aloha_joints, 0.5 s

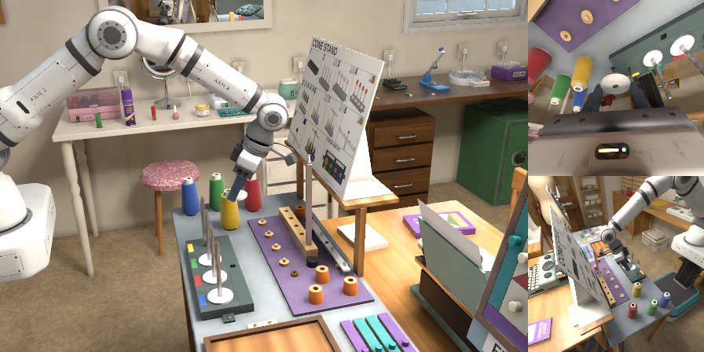R joints 9 48 78 9 77 17, 613 -48 158, -37 21 -90, -49 -87 -1, 49. Torso joints 504. Camera 355 -1150 671, 26 88 -39, 95 -30 -3
[0.149, 0.845, 1.369, 0.161, 1.350, 0.290, 0.45, 0.504]

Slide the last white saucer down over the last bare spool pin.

[0.111, 0.668, 1.621, 0.018, 1.304, 0.025, 0.42, 0.504]
